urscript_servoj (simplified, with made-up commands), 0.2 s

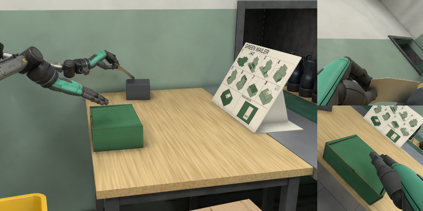R joints 75 58 -77 130 41 -62 64, 471 -79 868, 6 16 -99, 95 28 10, 29, tips 56 104 74, 26 144 96, 5 153 102, -18 145 97, -40 124 84. L joints 35 62 -38 85 -52 -39 118, 672 497 903, 81 32 -50, -46 -18 -87, 0, tips 16 -41 123, 20 -52 125, 4 -51 125, -12 -47 121, -28 -50 109. Torso joints 201. Base. Camera 484 -1168 1211, 22 93 -29, 97 -23 0
right: servoj([1.3066, 1.0108, -1.3399, 2.2679, 0.7217, -1.0846, 1.1131])
right: rq_move(177)
right: set_thumb([0.056, 0.104, 0.074])
right: set_index([0.026, 0.144, 0.096])
right: set_middle([0.005, 0.153, 0.102])
right: set_ring([-0.018, 0.145, 0.097])
right: set_little([-0.040, 0.124, 0.084])
left: servoj([0.6022, 1.0900, -0.6563, 1.4920, -0.9067, -0.6757, 2.0650])
left: rq_move(255)
left: set_thumb([0.016, -0.041, 0.123])
left: set_index([0.020, -0.052, 0.125])
left: set_middle([0.004, -0.051, 0.125])
left: set_ring([-0.012, -0.047, 0.121])
left: set_little([-0.028, -0.050, 0.109])
set_torso([0.201])
set_base([0.000, 0.000, 0.0000])

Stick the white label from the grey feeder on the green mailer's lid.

right: set_thumb([0.056, 0.105, 0.074])
right: set_index([0.027, 0.143, 0.097])
right: set_middle([0.005, 0.153, 0.103])
right: set_ring([-0.018, 0.145, 0.098])
right: set_little([-0.040, 0.125, 0.084])
left: servoj([0.5923, 1.1432, -0.6358, 1.5543, -0.8313, -0.6822, 2.0187])
left: set_thumb([0.017, -0.054, 0.118])
left: set_index([0.020, -0.043, 0.121])
left: set_middle([0.005, -0.047, 0.123])
left: set_little([-0.027, -0.050, 0.109])
set_base([0.000, 0.000, -0.0002])
